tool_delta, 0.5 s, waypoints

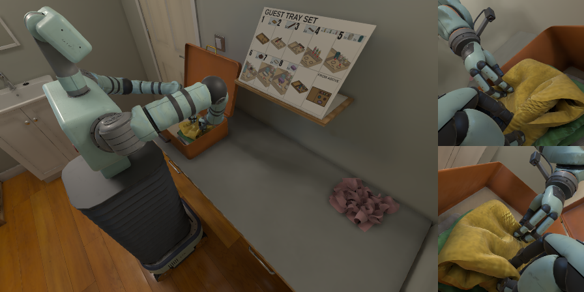R -141 743 841, -13 99 2, -52 -8 85, 0, tips 14 37 102, 18 51 106, 0 48 105. L -214 743 933, 6 98 -19, -73 17 66, 0, tips 15 -38 101, 18 -52 106, 4 -50 105. Base. Camera 836, -5 72 69, 100 7 0

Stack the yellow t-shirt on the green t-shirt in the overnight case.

R499499508499496500500t504530480i498471485m504487492 L500502508500496501500t503472482i498528485m500514493 B500500500
